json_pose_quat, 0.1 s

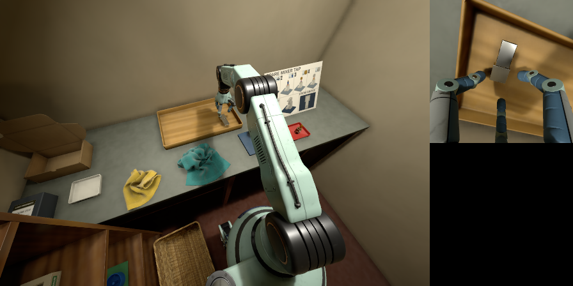R 667 -66 902, 0 0 -100, 15 99 0, 65, tips 0 -40 146, 35 20 147, -35 20 147. Base. Head -18 56. Camera 38 188 1544, 53 -17 -83, -31 -95 0
{"arm": {"position": [0.667, -0.066, 0.902], "rotation": [0.002, 0.077, 0.997, -0.001], "gripper": 0.065, "thumb": [0.000, -0.040, 0.146], "index": [0.035, 0.020, 0.147], "middle": [-0.035, 0.020, 0.147]}, "base": [0.000, 0.000, 0.000], "head": [-0.312, 0.979]}

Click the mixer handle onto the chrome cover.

{"arm": {"position": [0.667, -0.065, 0.897], "rotation": [0.001, 0.057, 0.998, -0.002], "thumb": [0.000, -0.040, 0.147], "index": [0.036, 0.021, 0.147]}}
